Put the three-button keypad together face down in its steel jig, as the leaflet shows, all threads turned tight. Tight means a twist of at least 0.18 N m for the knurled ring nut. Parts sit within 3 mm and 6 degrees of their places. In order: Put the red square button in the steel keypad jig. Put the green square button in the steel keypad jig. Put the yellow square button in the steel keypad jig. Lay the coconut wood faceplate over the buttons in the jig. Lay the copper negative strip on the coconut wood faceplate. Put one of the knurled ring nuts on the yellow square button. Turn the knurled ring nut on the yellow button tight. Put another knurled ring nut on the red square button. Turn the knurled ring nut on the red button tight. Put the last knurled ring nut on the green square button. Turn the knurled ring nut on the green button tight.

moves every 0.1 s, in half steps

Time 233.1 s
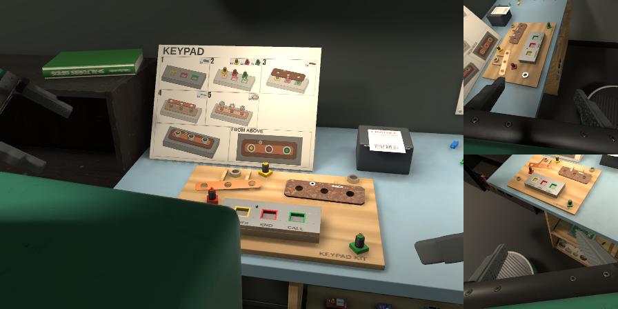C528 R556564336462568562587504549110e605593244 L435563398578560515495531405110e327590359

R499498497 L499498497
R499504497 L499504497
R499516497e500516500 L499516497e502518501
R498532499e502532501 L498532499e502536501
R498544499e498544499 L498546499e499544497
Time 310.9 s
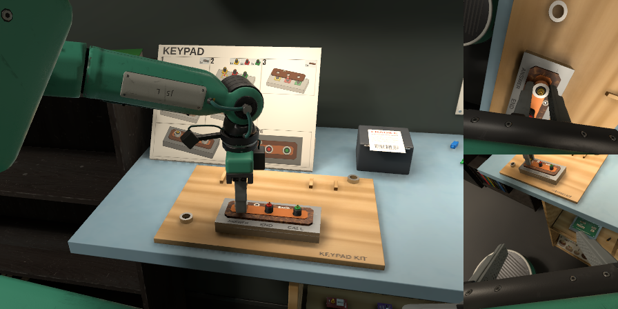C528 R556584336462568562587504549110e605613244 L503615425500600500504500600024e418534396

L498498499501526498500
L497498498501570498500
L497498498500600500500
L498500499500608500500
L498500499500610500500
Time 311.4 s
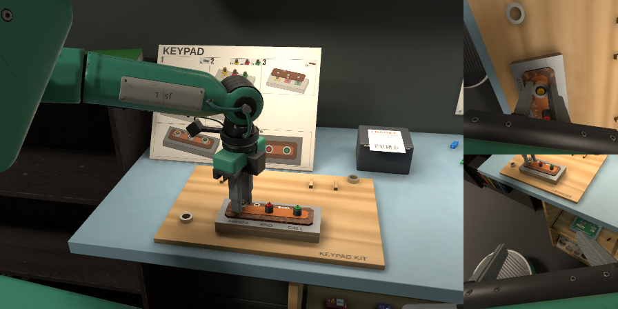C528 R556584336462568562587504549110e605613244 L503615425501600500563499577024e416538398

L498500499500612500500
L498500499500612500500
L498500499501610498500
L498500499501610498500
L498500499500610500500e501514503
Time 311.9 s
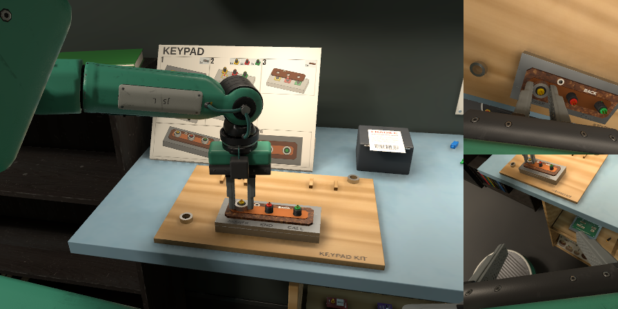C528 R556584336462568562587504549110e605613244 L503615425501600501599500484024e414544400

L498500499500610500500
L498500499500612500500
L498500499500612500500
L498500499500612500500
L498500499499610497500
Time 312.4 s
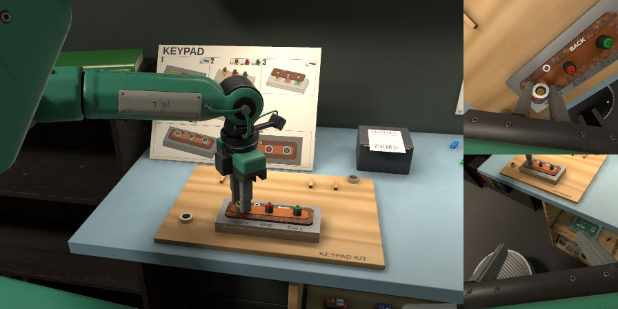C528 R556584336462568562587504549110e605613244 L503615425500600501537501407024e414548401

L498500499498612499500
L498500499500610500500
L498500499500610500500e502510501
L498500499501610498500
L498500499500612500500
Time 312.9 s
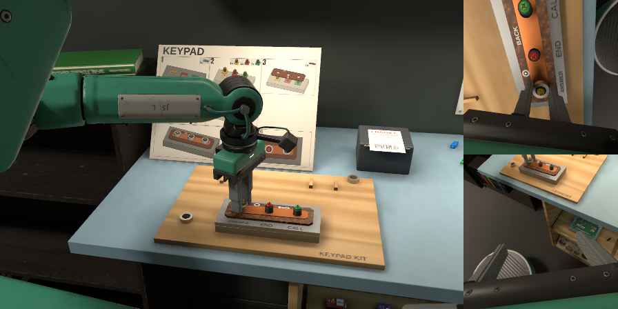C528 R556584336462568562587504549110e605613244 L503615425501600501438501421024e413551402

L498500499500612500500
L498500499500612500500
L498500499500612500500
L498500499500610500500
L498500499500610500500e504506500
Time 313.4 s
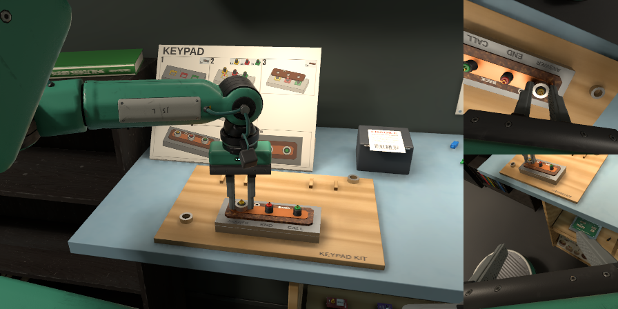C528 R556584336462568562587504549110e605613244 L503615425501600500401500514024e412555402

L498500499500610500500
L498500499500612500500
L498500499501612498500
L498500499501586498500
L498500499500542500500
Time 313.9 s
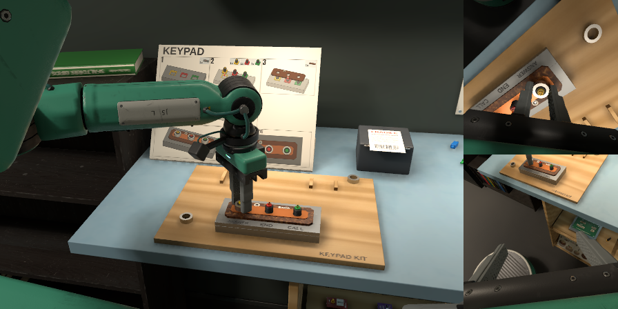C528 R556584336462568562587504549110e605613244 L503615425501600500455500589024e412557402

hold
hold
L498500499501500498511
hold
hold
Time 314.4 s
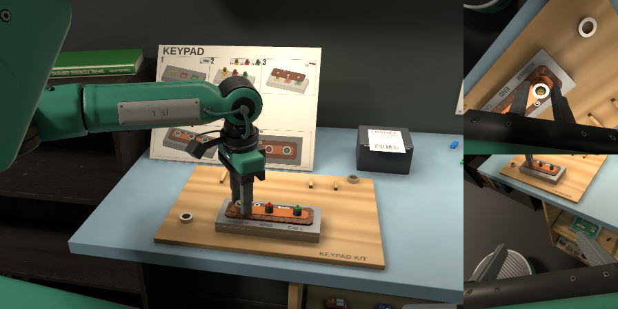C528 R556584336462568562587504549110e605613244 L503615426501600500460500592035e412557402

hold
L497496498500492500500
L497496498500452500500
L498498499500412500500
L498498499500394500500e504490498
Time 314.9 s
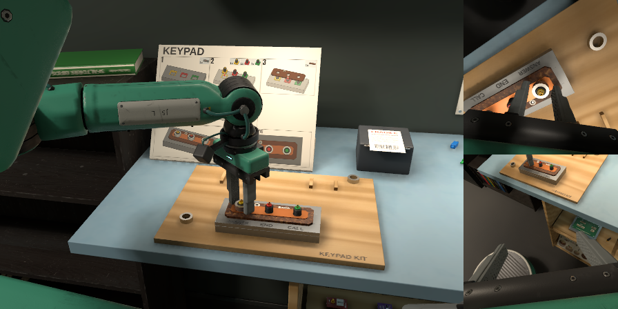C528 R556584336462568562587504549110e605613244 L503615426501600501432500573035e412556402

L498498499500390500500
L497496498500390500500
L497498498500390500500
L497498498501388498500
L498498499501388498500e504486498
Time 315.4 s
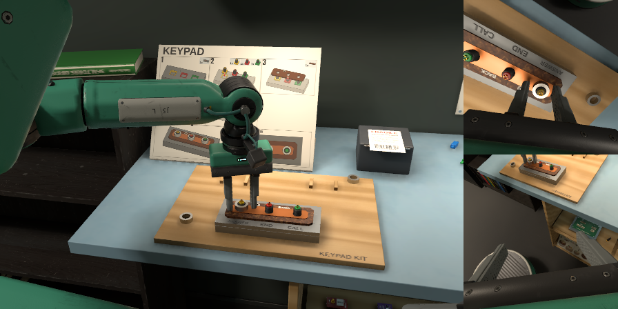C528 R556584336462568562587504549110e605613244 L503615425501600501402501478035e412554402

L498498499500390500500
L498496499500390500500
L497498498498390499500
L497498498501390498500
L498498499501388498500
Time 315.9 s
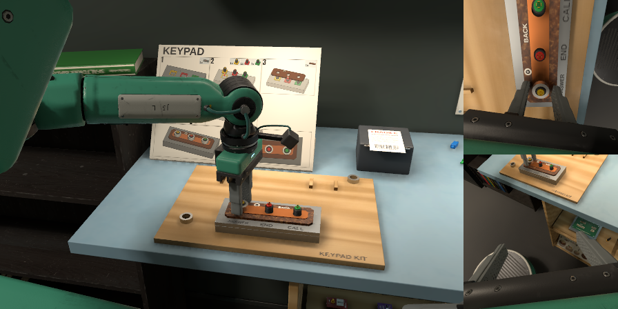C528 R556584336462568562587504549110e605613244 L503615425501600501470501405035e413551402

L498498499500388500500e508482495
L498498499500388500500
L498496499500390500500
L497498498500390500500
L497498498500390500500
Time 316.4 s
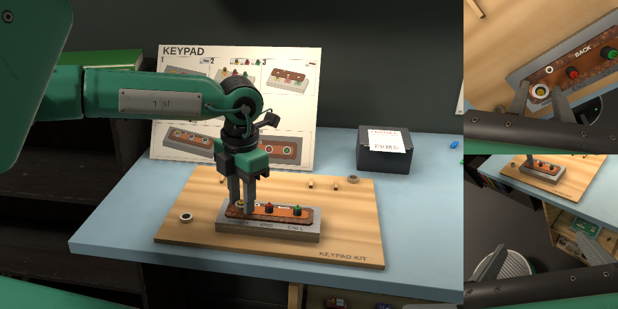C528 R556584336462568562587504549110e605613244 L503615426501600500567500426035e414546401

L497498498500388500500
L498498499501388498500
L498496499501388498500
L498498499500388500500e511480493
L498498499500390500500
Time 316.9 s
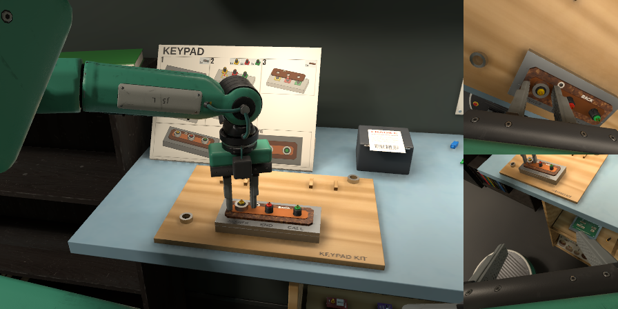C528 R556584336462568562587504549110e605613244 L503615425501600501598499520035e415542399

L498498499500388500500
L497498498500388500500
L497498498498390499500
L497496498500392500500
L498498499500396500500
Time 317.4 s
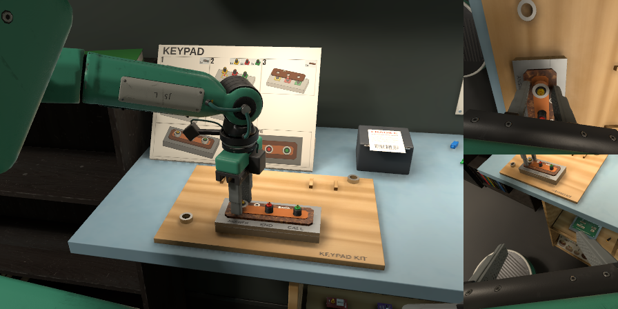C528 R556584336462568562587504549110e605613244 L503615425501600501532499595035e416537397

L498498499500434500500
L498498499500476500500
hold
L497498498500502500465
hold
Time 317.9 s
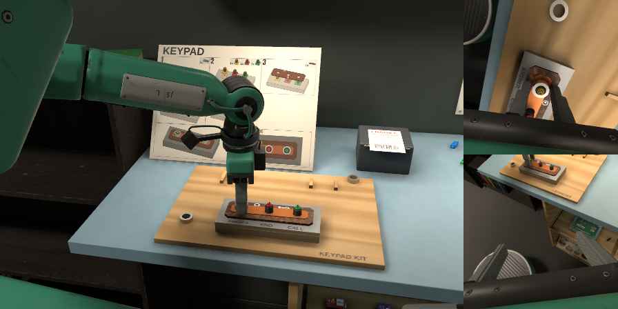C528 R556584336462568562587504549110e605613244 L503615425500600501503499600025e417535397

hold
hold
L498498499500508500500
L498498499500546500500e501510503
L497498498500586500500
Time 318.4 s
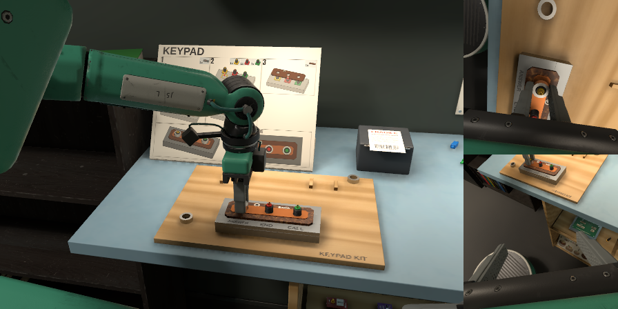C528 R556584336462568562587504549110e605613244 L503615425500600501527499596024e417536397

L497498498500606500500
L498498499500610500500
L498498499500612500500
L498498499501610498500
L498498499501612498500e497516505
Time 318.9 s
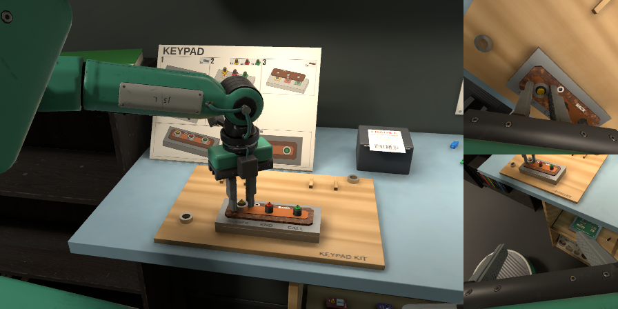C528 R556584336462568562587504549110e605613244 L503615425501600501596499526024e415542399

L498498499500610500500
L498498499500612500500
L498498499500612500500
L498498499500612500500
L498498499501610498500
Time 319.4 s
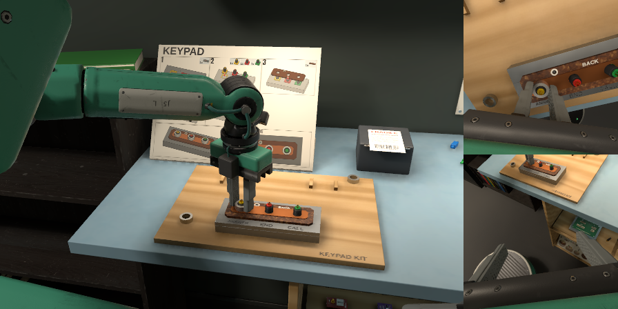C528 R556584336462568562587504549110e605613244 L503615425500600501571500430024e414546400

L498498499499610497500
L498498499500610500500
L498500499500610500500e502510501
L498500499500612500500
L498498499500612500500
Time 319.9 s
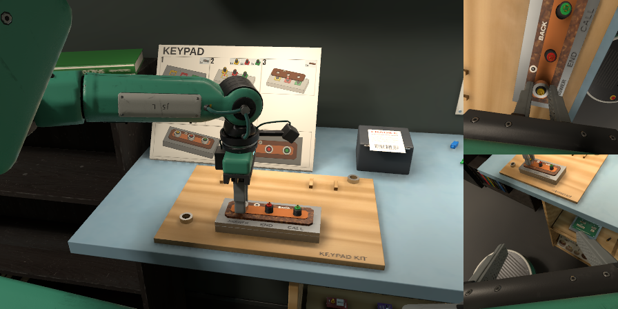C528 R556584336462568562587504549110e605613244 L503615425500600501475501403024e413550401

L498498499500610500500
L498498499498610499500
L498498499498612499500
L499500497501610498500
L499500497501610498500
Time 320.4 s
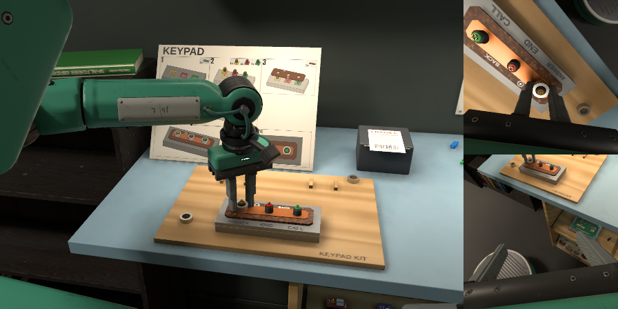C528 R556584336462568562587504549110e605613244 L503615426501600501404501472024e412554402

L498498499500610500500e504506500
L498498499500610500500
L499498497500612500500
L498498499500612500500
L498500499500610500500
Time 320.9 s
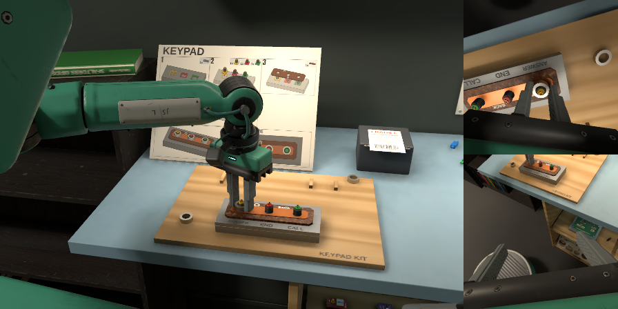C528 R556584336462568562587504549110e605613244 L503615426501600500428500569024e412556402

L497498498500604500500
L497498498500564500500
L497498498500524500500
hold
hold
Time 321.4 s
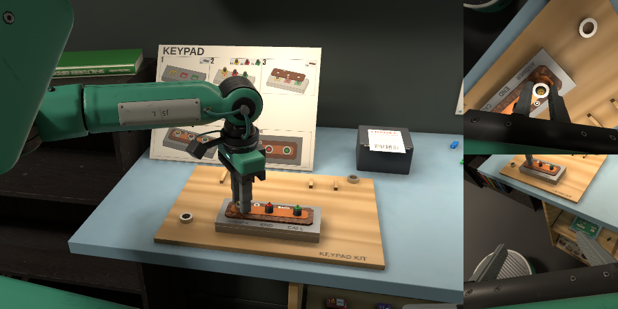C528 R556584336462568562587505549110e605613244 L503615425501600501460500591024e412557402

L498498499500500500511
hold
hold
hold
L497500498500492500500
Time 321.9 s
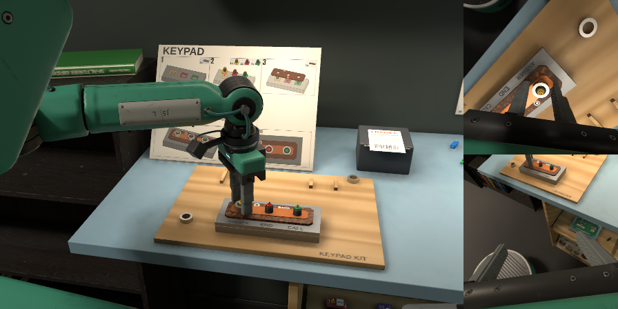C528 R556584336462568562587504549110e605613244 L503615426501600501459500591035e412557402

L497498498500454500500
L497498498501414498500e503490499
L498498499501396498500
L498498499500394500500
L498498499498392499500
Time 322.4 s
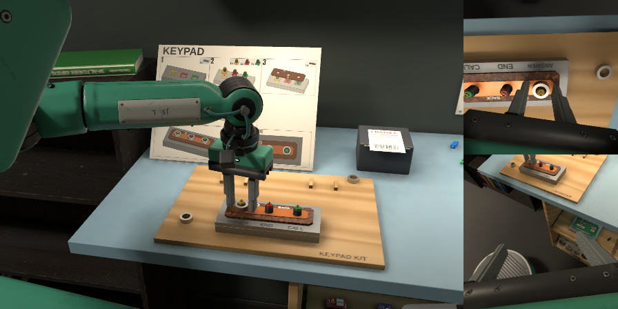C528 R556584336462568562587504549110e605613244 L503615425500600501405500532035e412555402

L498498499500394500500
L497498498500392500500
L497498498500394500500e504488498
L497498498501394498500
L498498499501394498500
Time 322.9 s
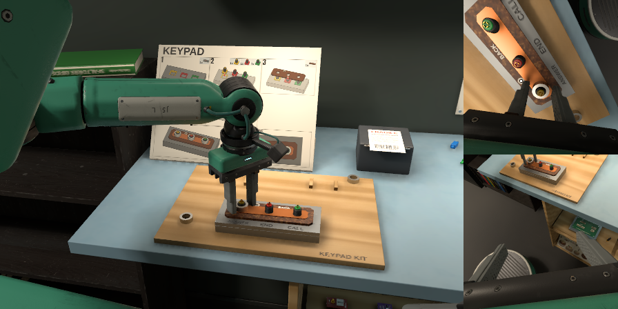C528 R556584336462568562587504549110e605613244 L503615425501600501422501437035e413553402

L498498499500394500500
L498498499500392500500
L498498499500392500500e505486496
L497498498501394498500
L498496499501392498500
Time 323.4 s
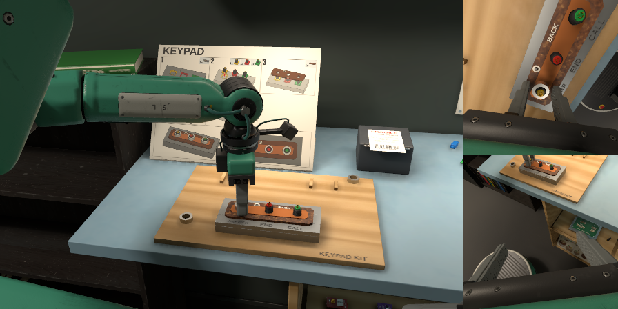C528 R556584336462568562587504549110e605613244 L503615425501600501512501401035e413549401

L497498498500392500500
L498500499500392500500
L498498499500392500500
L498498499500394500500e508484495
L498498499501394498500
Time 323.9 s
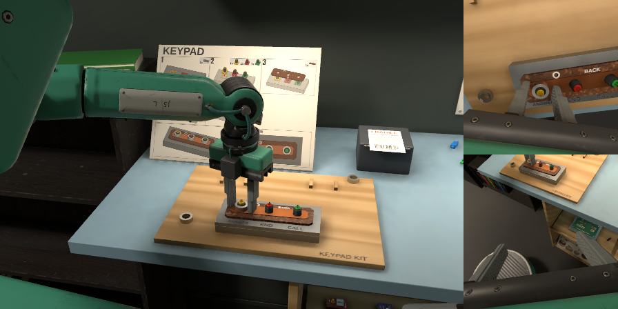C528 R556584336462568562587504549110e605613244 L503615426500600501590500457035e414546400

L497498498501392498500
L497498498500400500500
L498498499500438500500
hold
hold
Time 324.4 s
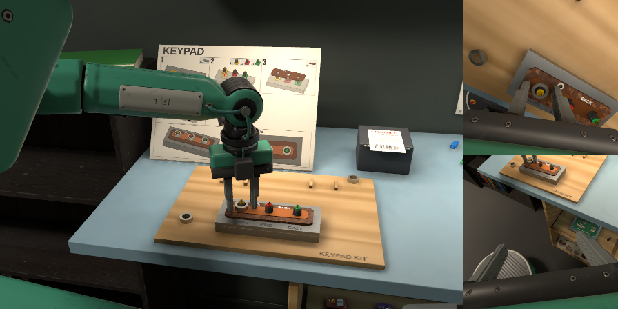C528 R556584336462568562587504549110e605613244 L503615425501600501599499514035e415543400

L497498498500500500465
hold
hold
hold
L498498499500508500500
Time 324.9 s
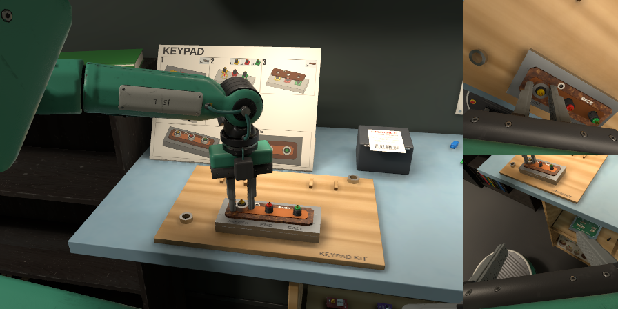C528 R556584336462568562587504549110e605613244 L503615425501600501599499513025e415543400

L498498499500544500500
L498498499500582500500
L498498499500600500500
L498498499500602500500e499512502
L498498499501604498500
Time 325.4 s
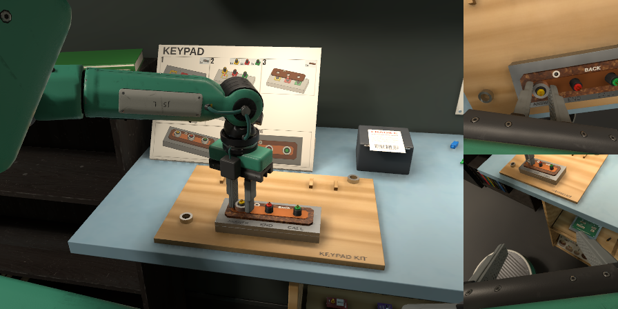C528 R556584336462568562587504549110e605613244 L503615425500600501579500439025e414546400

L498500499501606498500
L498500499500604500500
L498498499500604500500
L498498499500604500500
L498498499500606500500
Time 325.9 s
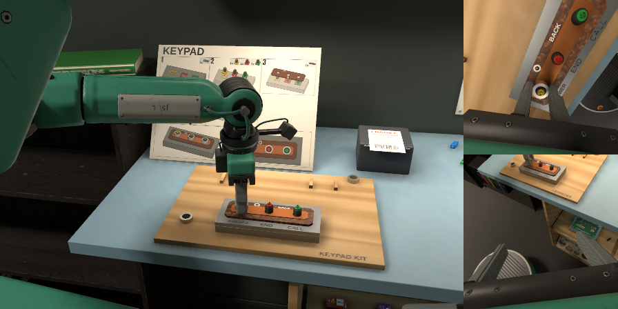C528 R556584336462568562587504549110e605613244 L503615425501600501493501400025e413550401

L498500499500604500500e502510501
L498500499500596500500
L498498499500562500500
L498498499500524500500
hold
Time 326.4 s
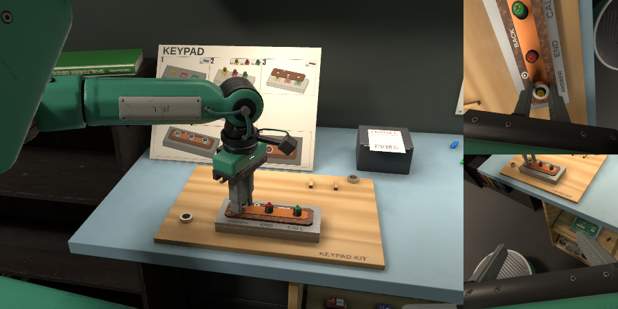C528 R556584336462568562587504549110e605613244 L503615425500600500441501419024e413552402

hold
L497498498501548498500
L497498498501586498500
L498498499500564500500
L498498499
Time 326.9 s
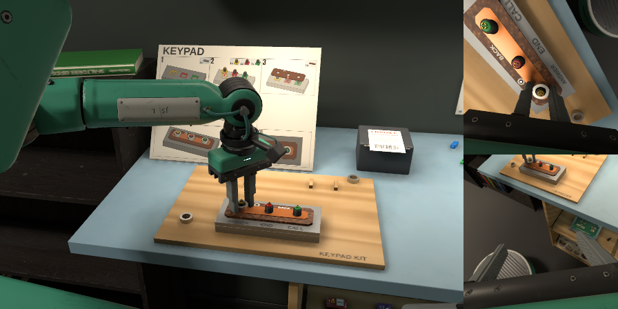C528 R556584336462568562587504549110e605613244 L503615425501600501414501449024e412553402

L498498499500506500500
hold
L498498499500506500500
L498498499500526500500
L498498499500544500500
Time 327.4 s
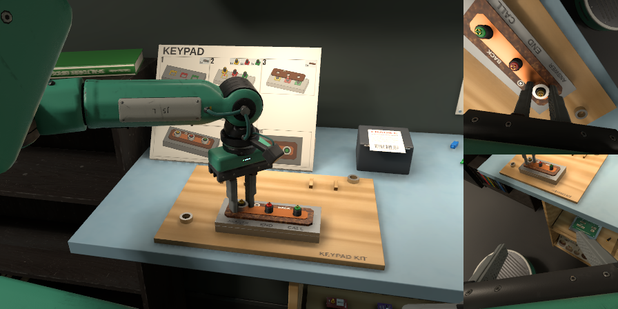C528 R556584336462568562587504549110e605613244 L503615425500600500409501460025e413554402

L498498499501534498500
hold
hold
hold
hold
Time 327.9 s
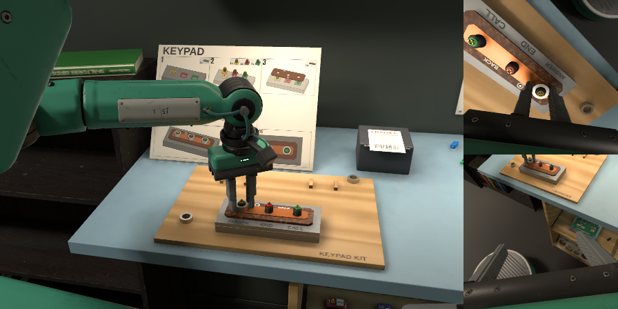C528 R556584336462568562587504549110e605613244 L503615425501600501405501469025e412554402

L498498499500536500500
L498498499500570500500
L498500499500584500500
L498500499500578500500e503502499
L497500498500550500500
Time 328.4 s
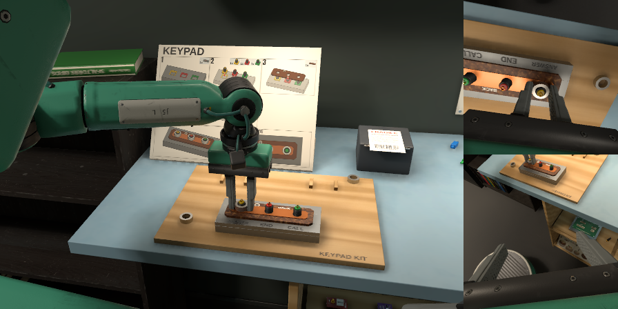C528 R556584336462568562587504549110e605613244 L503615426501600500404500527025e413555402

hold
L498498499500504500500
L498498499
hold
L498498499501500498510
hold
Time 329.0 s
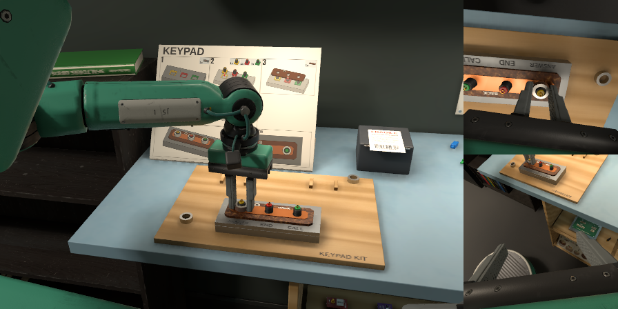C528 R556584336462568562587504549110e605613244 L503615425501600500405501530026e412555402

hold
hold
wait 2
L497478498
L492458498500494500505
L477452500500466500500
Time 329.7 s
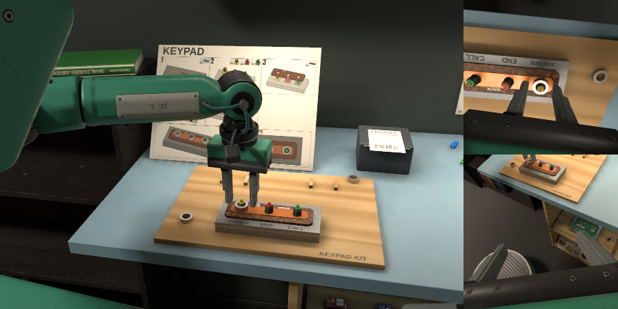C528 R556584336462568562587505549110e605613244 L503611425501600501404501529040e412553402

L461460503500432500500
L450472503500414500500
L444482504500408500500
L442492503498408499500
L442498503498408499500e453484497
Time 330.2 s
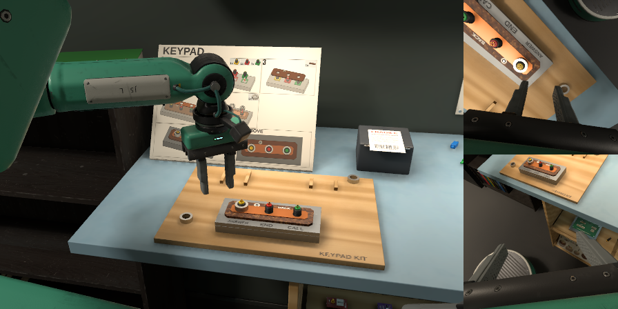C528 R556584336462568562587504549110e605613244 L490605426501600501411501455040e399548402

L441504505500406500500
L444508504500408500500
L450518503500410500500
L457528502500412500500
L472530500500432500500
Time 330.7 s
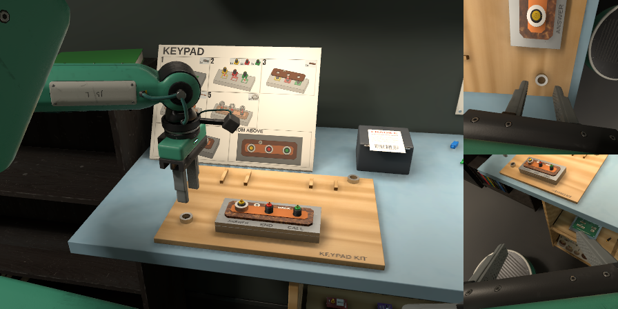C528 R556584336462568562587504549110e605613244 L477609428501600501476501403040e387546401

L487526499500458500500
L497516498500480500500
hold
hold
L498498499500500500500
L498500499
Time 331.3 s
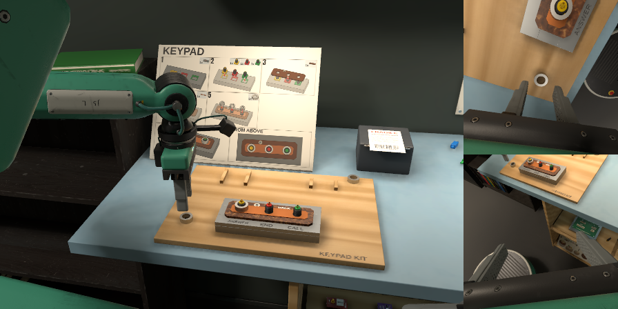C528 R556584336462568562587504549110e605613244 L475613428501600501496501400040e386548401

L497514498
L497530498
L497536498
L498532499
L498524499e508508502
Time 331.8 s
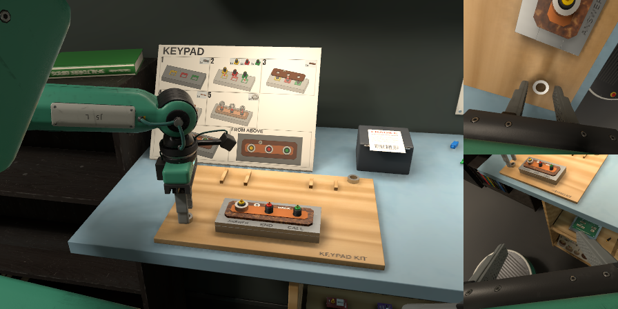C528 R556584336462568562587504549110e605613244 L475621428500600501496501400040e386551402

L498516499
L498506499
L497504498
hold
L498498499500500500460
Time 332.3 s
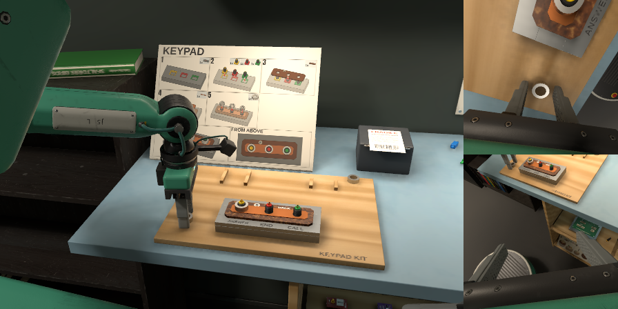C528 R556584336462568562587504549110e605613244 L475623428501600501496501400040e387552402

L498498499
hold
hold
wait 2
L498476499
L498454499500496500500
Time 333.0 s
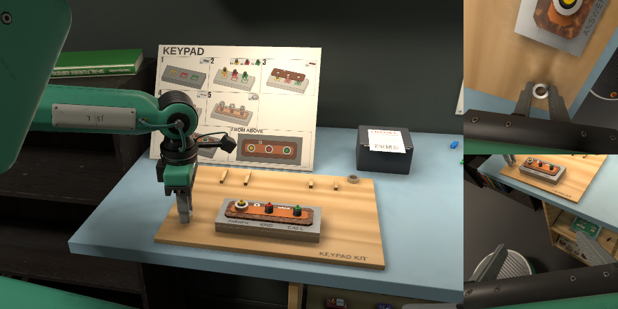C528 R556584336462568562587505549110e605613244 L475620428500600501496501400024e387551402

L504440498500484500500
L514440497498466499500
L525452496500438500500
L531470495500416500500e536476498
L536484494500408500500e537476496
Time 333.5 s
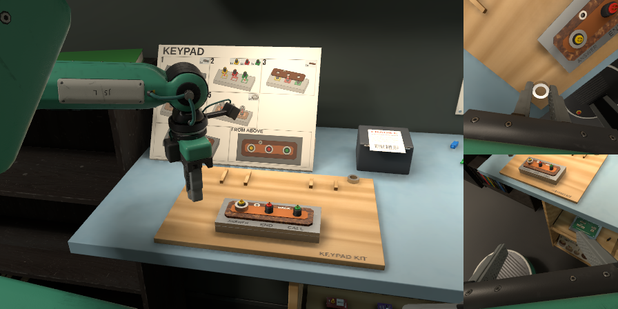C528 R556584336462568562587504549110e605613244 L482608427501600500546500411024e391544401

L539490493501404498500
L539492493501404498500
L540494491500404500500
L541498494500406500500
L541498494500406500500
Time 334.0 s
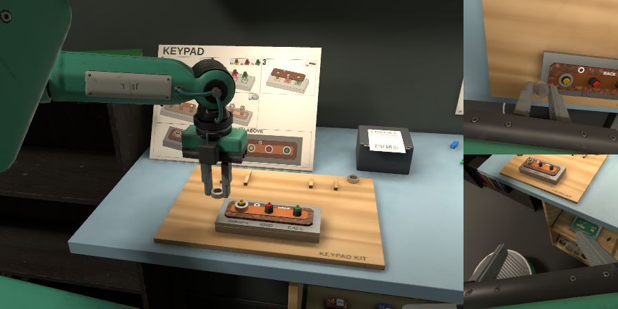C528 R556584336462568562587504549110e605613244 L493607425501600500598499481024e403540400

L539498493500404500500e549484492
L539498493500406500500e548482489
L540496491501406498500
L539498493500404500500
L540498496500404500500
